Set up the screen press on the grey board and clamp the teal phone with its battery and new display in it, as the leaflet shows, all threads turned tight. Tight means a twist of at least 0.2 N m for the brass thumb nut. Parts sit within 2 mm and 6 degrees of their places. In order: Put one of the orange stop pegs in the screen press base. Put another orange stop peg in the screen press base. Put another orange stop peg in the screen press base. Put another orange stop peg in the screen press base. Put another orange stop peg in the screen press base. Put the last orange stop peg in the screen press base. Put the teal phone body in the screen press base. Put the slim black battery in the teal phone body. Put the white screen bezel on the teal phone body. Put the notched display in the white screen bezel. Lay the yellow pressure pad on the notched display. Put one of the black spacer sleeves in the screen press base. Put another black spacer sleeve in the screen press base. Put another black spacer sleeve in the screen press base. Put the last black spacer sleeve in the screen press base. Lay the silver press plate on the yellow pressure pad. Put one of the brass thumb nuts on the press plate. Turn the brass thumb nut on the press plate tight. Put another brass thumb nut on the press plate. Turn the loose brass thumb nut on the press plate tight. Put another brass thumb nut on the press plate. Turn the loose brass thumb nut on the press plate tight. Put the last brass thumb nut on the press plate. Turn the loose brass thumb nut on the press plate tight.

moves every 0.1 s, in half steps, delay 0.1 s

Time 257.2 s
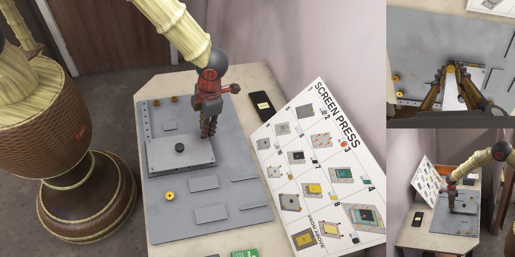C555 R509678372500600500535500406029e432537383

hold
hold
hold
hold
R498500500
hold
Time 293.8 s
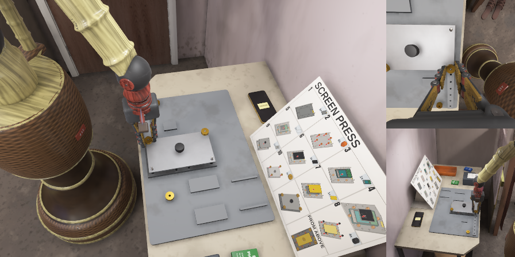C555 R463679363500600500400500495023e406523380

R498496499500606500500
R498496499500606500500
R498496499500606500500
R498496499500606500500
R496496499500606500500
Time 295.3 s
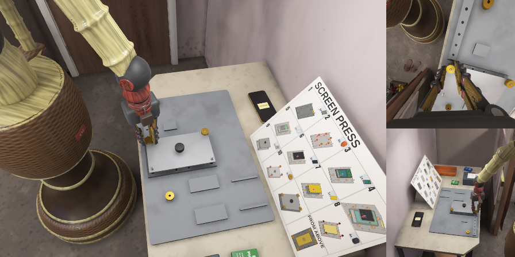C555 R463679363500600500596500529023e406523380

R498496500500606500500
R498496500500606500500
R498496500500608500500
R500496500500608498500
R498496499500602498500
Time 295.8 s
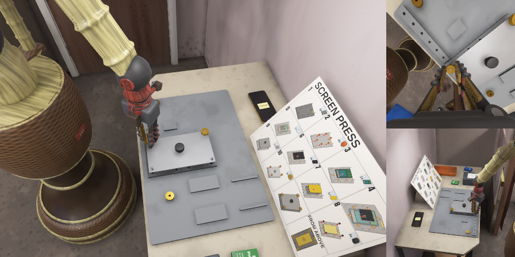C555 R463679363500600500578500438024e406523380

R497496497500576500500
R496496499500546500500
R496496499500522500500
R496496499
hold
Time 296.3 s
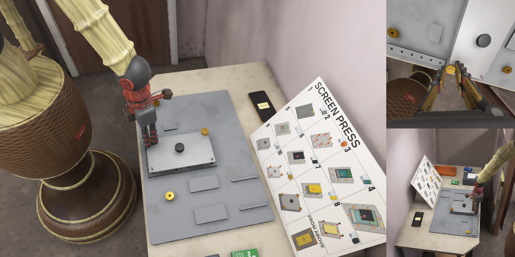C555 R463679363500600500549500413024e406523380

hold
hold
R498496499500530500500
R498496499500554500500
R500496498500542500500
hold
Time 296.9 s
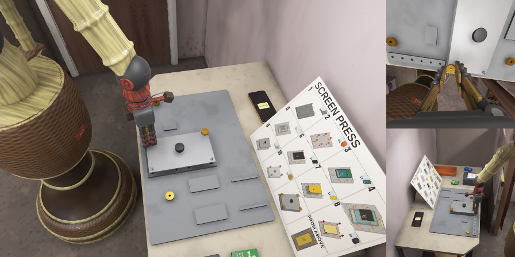C555 R463679363500600500528500404024e406523380

R498496499500504500500
hold
hold
R498496499500500498510
R498496499500500498508e521494493
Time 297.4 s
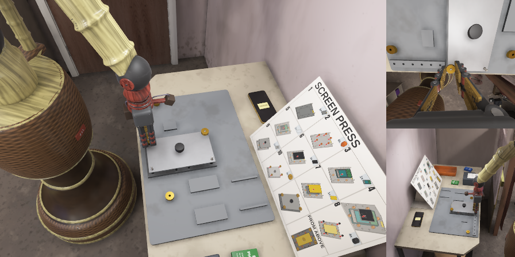C555 R463679363500600500525500403023e406523380

hold
Re519498495
hold
hold
hold
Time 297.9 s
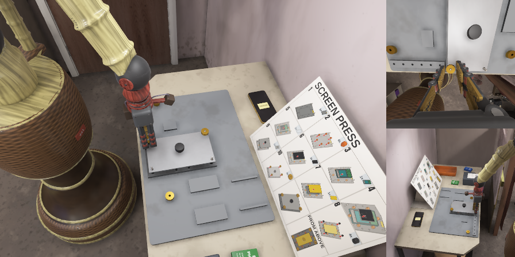C555 R463679363500600500525500403031e407522379

hold
R498476500500476500505
R498452507500450500500
R499434521500432500500
R499436537500422500500
R502450555500416502500
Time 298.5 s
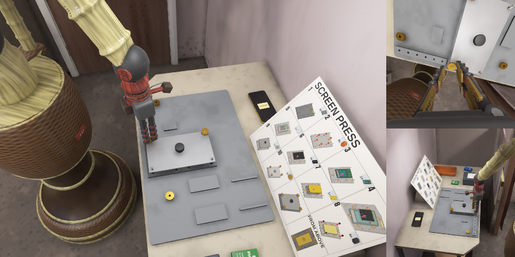C555 R463669366501600500559499419035e399516384

R503466569500414502500
R503480578500414502500
R502492580502414500500
R502496580502414500500
R501500578502416500500
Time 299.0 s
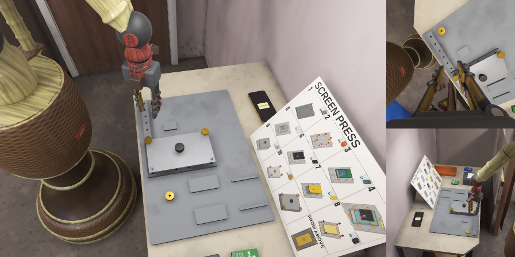C555 R464663386501600499599499485036e396513392

R503506578502416501500
R503516576502414501500
R503534567502414500500
R500550556502416500500
R499558537502416500500
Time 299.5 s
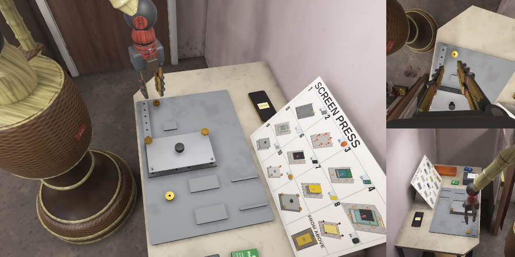C555 R465668405500600499581500559036e402517400

R499556521502414500500
R498544507502414500500
R499526502502420500500
R498510499502450500500
hold
